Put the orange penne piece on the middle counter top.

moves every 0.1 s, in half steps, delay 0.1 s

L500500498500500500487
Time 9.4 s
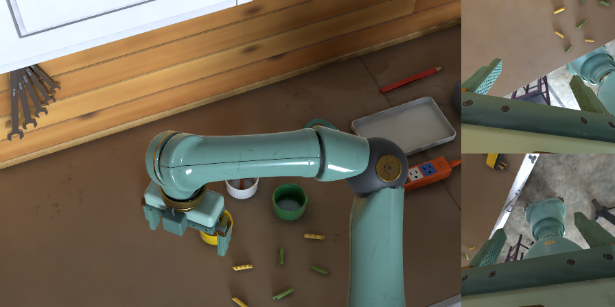C555 R636780390500600501591500458110e691734345 L481774399500600499591500459110e551734405

L504508513500498500500
R500498498 L513522538500492500476
L521536563500488500500
L527544577500488500488
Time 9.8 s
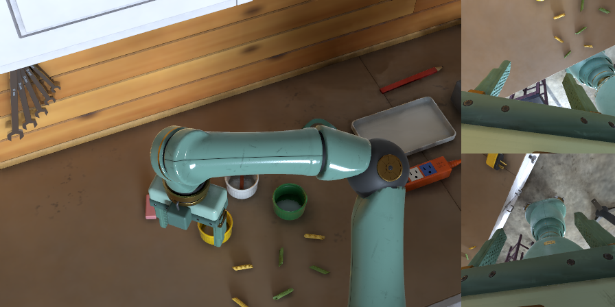C555 R636780390500600501591500458110e691734345 L483777405500600499593500462085e552738407

R500500500 L529548584502488500500
L529550586502488500487
L529550586502488500500
L531550586502488500487
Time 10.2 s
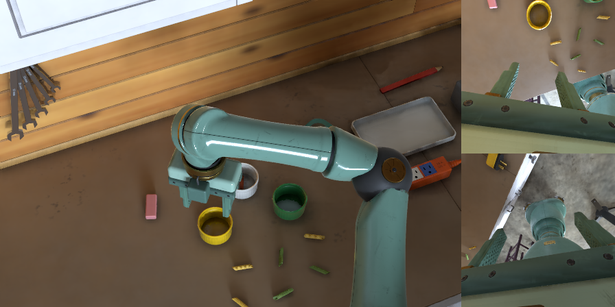C555 R636780390500600501591500458110e691734345 L489788423500600499596500471060e557751412

L531550586502490500500
L529550584502490500488
L529550584502488500500
L529550584502488500487e495550505
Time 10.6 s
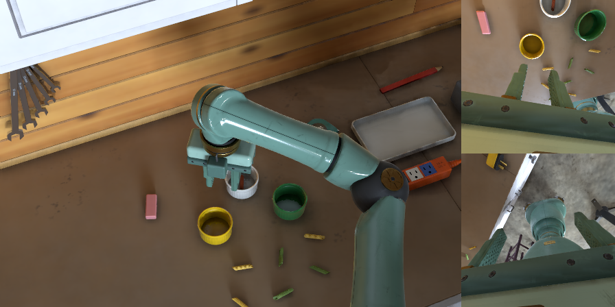C555 R636780390500600501591500458110e691734345 L495799441500600499598500479035e558766415

L529552584502488500500e489544504
L526556583502488500500e480550503
L523564573502488500500e480552501
L521574561502488500500e480556499
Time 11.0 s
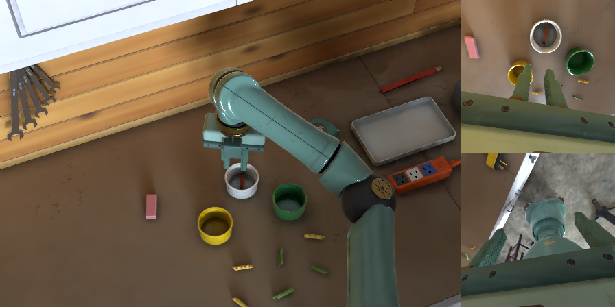C555 R636780390500600501591501458110e691734345 L501811459500600499599500488022e555777416

L516572544502492500500
L508564525
L502542512
L498516502
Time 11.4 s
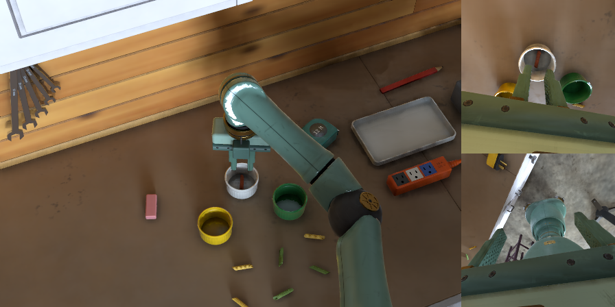C555 R636780390500600501591501458110e691734345 L504826467500600499600500493022e551788416

hold
hold
hold
hold
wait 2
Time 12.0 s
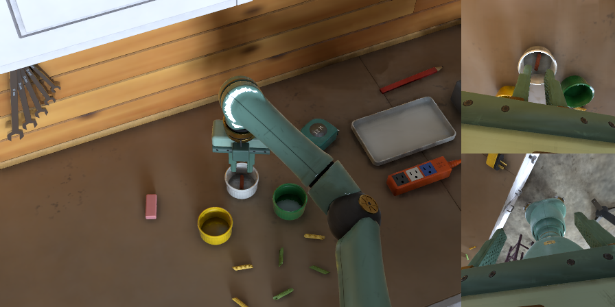C555 R636780390500600501591500458110e691734345 L504827467500600500600500492022e551790416

L500498498
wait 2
L499516494502498500500
L498536490502496500500
L499544492
L500542498500498500500
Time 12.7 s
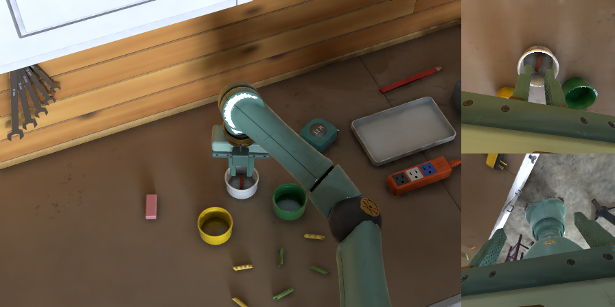C555 R636780390500600501591500458110e691734345 L504831466500600500600500494022e552793415

L500534498
L500526498500500500496
L500518500
L500514500
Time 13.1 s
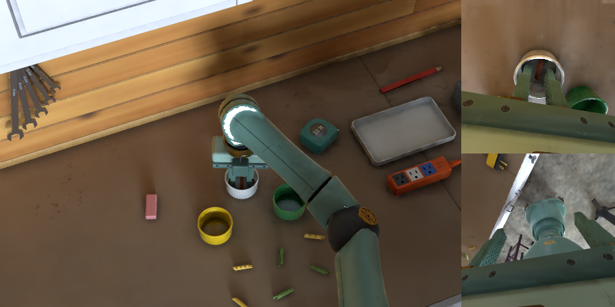C555 R636780390500600501591500458110e691734345 L503839466500600500600500495022e551799414

hold
hold
hold
L500498500500500500496
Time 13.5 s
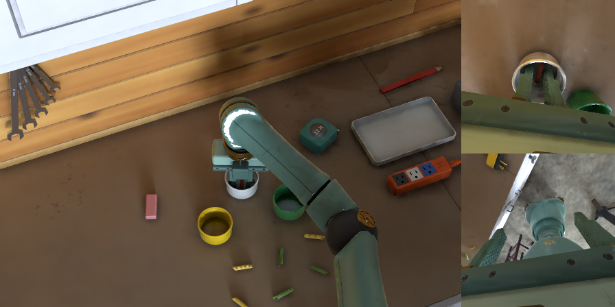C555 R636780390500600501591500458110e691734345 L503841466500600500600500495018e551800413

hold
L500500498500500500496
hold
L500498498500500500497
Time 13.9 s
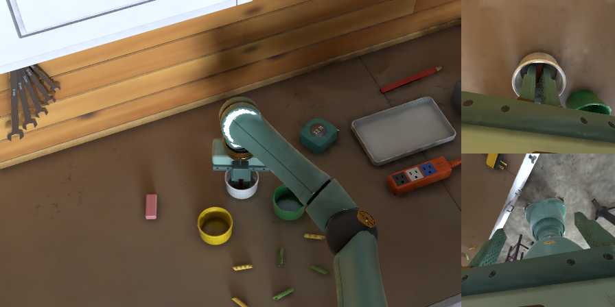C555 R636780390500600501591500458110e691734345 L503841466500600500600500495010e551800413

L500498500
hold
hold
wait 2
L500474498
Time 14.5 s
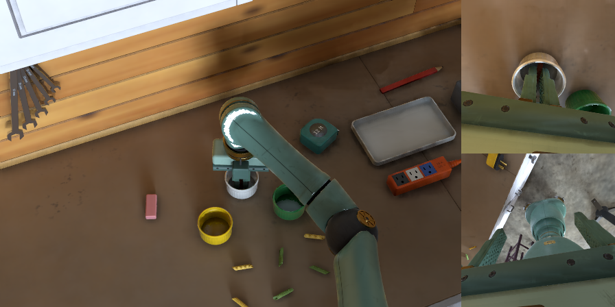C555 R636780390500600501591500458110e691734345 L503841466500600500600500495007e551800413

L504448497
L517426495
L537422490
L568446484
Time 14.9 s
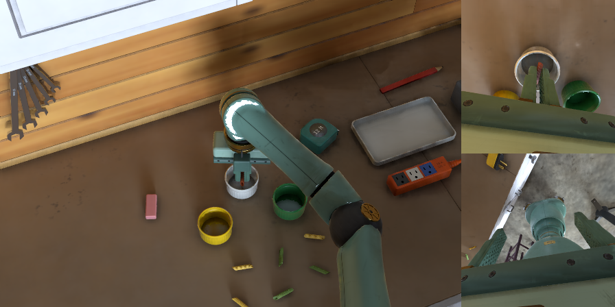C555 R636780390500600501591500458110e691734345 L505831465500600500600500495007e553794415

L596478480500500500500
L608496478
L609500475
L609500475
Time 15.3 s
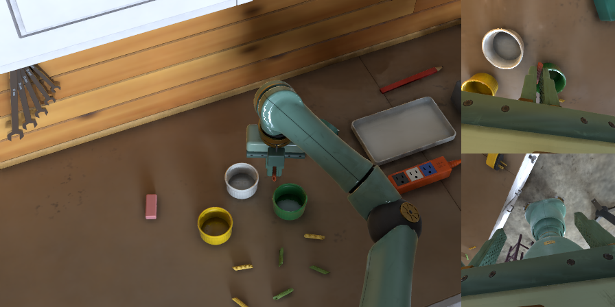C555 R636780390500600500591500458110e691734345 L523824462500600501600500495007e571791412

L609502475
L610508477
L606518478
L584544482
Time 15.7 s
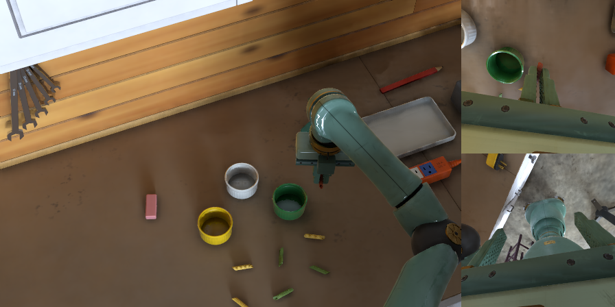C555 R636780390500600500591500458110e691734345 L546825457500600501600500495007e588793403

L557566486e524554459
L529566493
L510550496500500500500
L502536498
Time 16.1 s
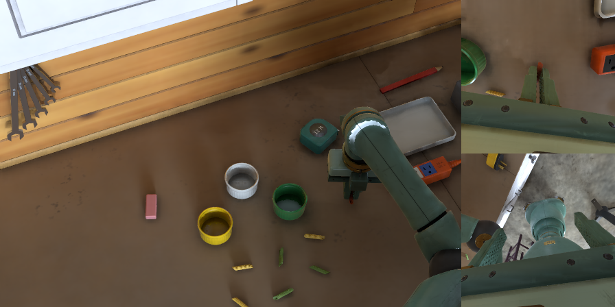C555 R636780390500600501591500458110e691734345 L559836454500600500600500495007e594803395

L500524500
L500512500
hold
hold
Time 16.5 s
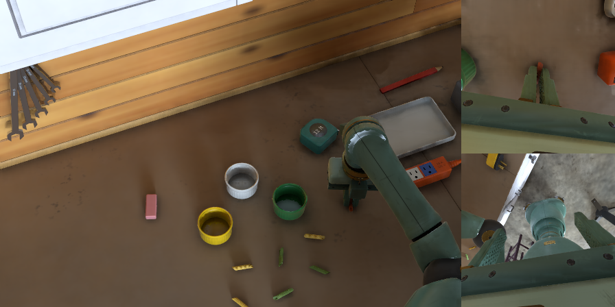C555 R636780390500600501591500458110e691734345 L559842454499600500600501495007e592808393

L500500498500500500521
hold
hold
hold
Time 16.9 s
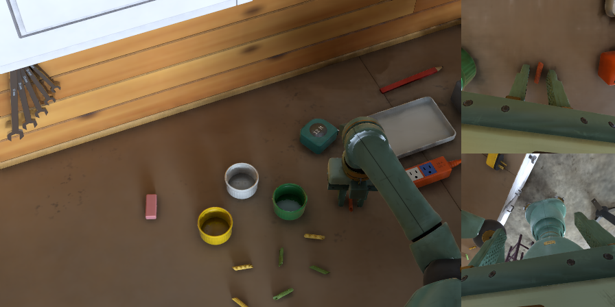C555 R636780390500600501591500458110e691734345 L559842454499600500600501495028e592808393

L500488500
L500468500
L499442494500500500540
L498420486500500500540
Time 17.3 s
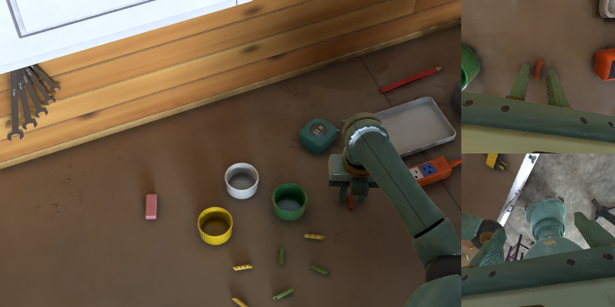C555 R636780390500600501591500458110e691734345 L559838454499600500600501495028e593806394

L496412476500500500540
L494410465500500500540e524440498
L495420458500500500538e514466498
L496436462e506482501
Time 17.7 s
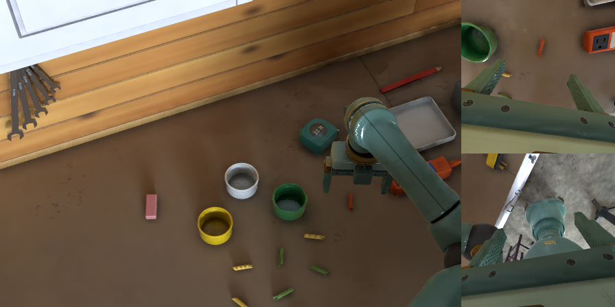C555 R636780390500600501591500458110e691734345 L558819448500600501600500495110e598792395

L496458476e502488502
L496480490e498492502
Le498496502
hold
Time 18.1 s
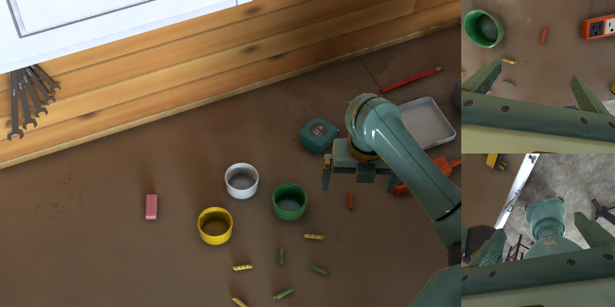C555 R636780390500600501591500458110e691734345 L558812444500600501600500495110e599790395

hold
hold
L500498498
hold
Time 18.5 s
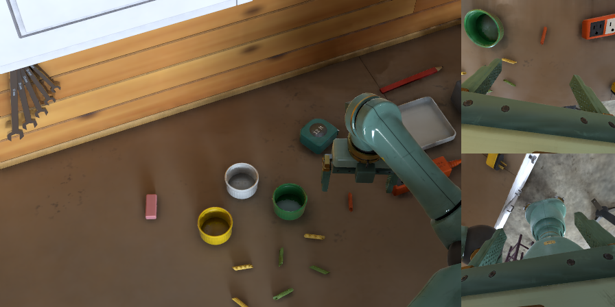C555 R636780390500600501591500458110e691734345 L558812444500600501600500495110e599790395

hold
hold
hold
hold
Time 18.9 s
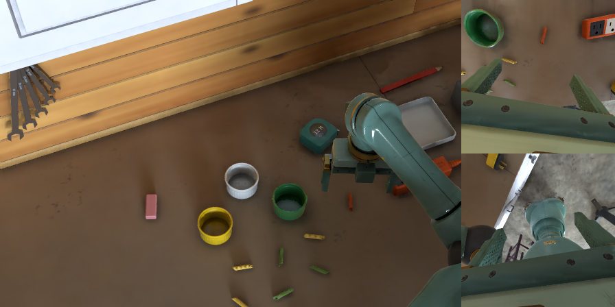C555 R636780390500600501591500458110e691734345 L558812444500600501600500495110e599790395

done
